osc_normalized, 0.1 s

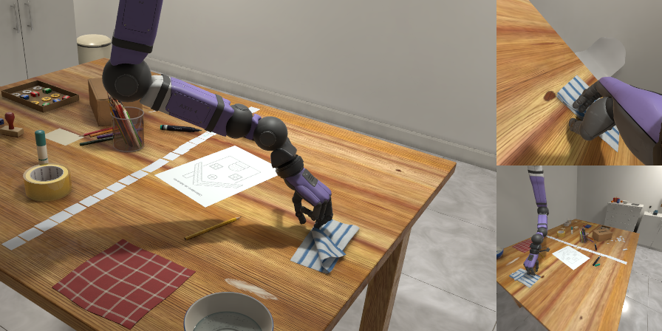R 33 320 21, -1 -2 -100, 38 93 -2, 20, tips 15 30 122, 24 65 123, 6 65 122, -9 31 77, -18 32 69. Base. Camera 1112 77 727, -88 7 -46, 5 100 6

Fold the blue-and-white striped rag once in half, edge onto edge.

[-0.017, -0.023, 0.021, -0.019, 0.011, -0.001, 0.57, 0.000, 0.000, 0.000, 0.000, 0.000, 0.000, 0.000, 0.000, 0.000, 0.000, 0.000, 0.000, 0.000, 0.000, 0.000, 0.000, 0.000, 0.000]
